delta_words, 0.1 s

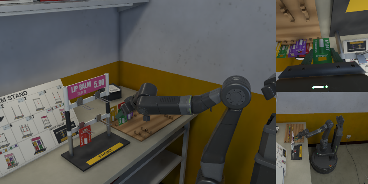R -68 596 1145, -51 70 49, -68 1 -73, 59. Base. Camera 708, 0 38 92, 100 -1 0

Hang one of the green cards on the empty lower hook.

R right 8 down 1 near 52 cw 1 tipright 2 close 4 B500500500
